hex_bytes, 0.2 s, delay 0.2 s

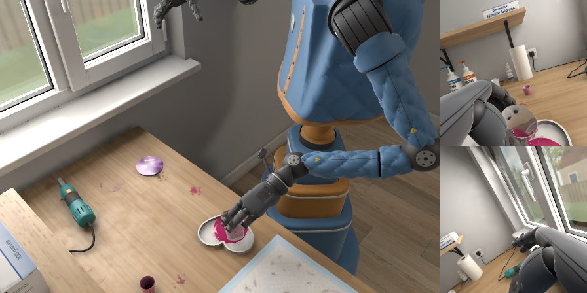R -122 494 1105, 3 43 -90, -100 -1 -4, 96, tips 17 -13 122, 29 106 124, 6 107 125, -18 107 121. L 30 858 660, -52 85 -7, 50 37 79, 47, tips 17 -9 124, 26 -74 125, 6 -73 125, -13 -42 57. Camera 1700, 0 67 74, 100 1 0

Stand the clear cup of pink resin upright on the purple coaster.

8008008008008008000008008008008008008008008008008008008008BA83385672293B751A9F800800800800800800800800800800800800
